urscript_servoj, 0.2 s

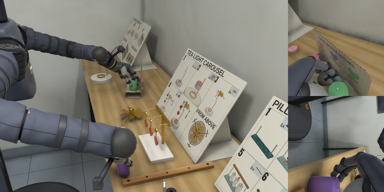R joints 78 102 -100 94 144 -76 -159, 341 -471 833, 53 31 -79, -50 87 0, 38, tips 15 21 124, 24 74 126, 6 73 125, -10 40 66, -22 39 60. L joints 62 29 -75 111 21 -97 128, 572 71 850, 36 -34 -87, -68 -73 0, 33, tips 15 -23 124, 23 -71 125, 6 -72 125, -10 -42 56, -22 -42 51. Torso joints 606. Base. Camera 155 -1129 1355, 33 85 -42, 93 -38 -2
servoj([1.3601, 1.7881, -1.7507, 1.6425, 2.5205, -1.3226, -2.7837]) # right
rq_move(155) # right
set_thumb([0.015, 0.021, 0.124]) # right
set_index([0.024, 0.074, 0.126]) # right
set_middle([0.006, 0.073, 0.125]) # right
set_ring([-0.010, 0.040, 0.066]) # right
set_little([-0.022, 0.039, 0.060]) # right
servoj([1.0874, 0.5017, -1.3176, 1.9430, 0.3633, -1.6908, 2.2344]) # left
rq_move(167) # left
set_thumb([0.015, -0.023, 0.124]) # left
set_index([0.023, -0.071, 0.125]) # left
set_middle([0.006, -0.072, 0.125]) # left
set_ring([-0.010, -0.042, 0.056]) # left
set_little([-0.022, -0.042, 0.051]) # left
set_torso([0.606])
set_base([0.000, 0.000, 0.0000])

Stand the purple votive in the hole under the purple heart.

servoj([1.3592, 1.7867, -1.7512, 1.6430, 2.5202, -1.3195, -2.7843]) # right
rq_move(154) # right
set_thumb([0.015, 0.022, 0.124]) # right
set_index([0.024, 0.073, 0.125]) # right
servoj([1.0684, 0.5020, -1.3275, 1.9330, 0.3411, -1.6731, 2.2404]) # left
rq_move(206) # left
set_thumb([0.016, -0.036, 0.122]) # left
set_index([0.023, -0.065, 0.124]) # left
set_middle([0.006, -0.066, 0.123]) # left
set_ring([-0.011, -0.042, 0.056]) # left
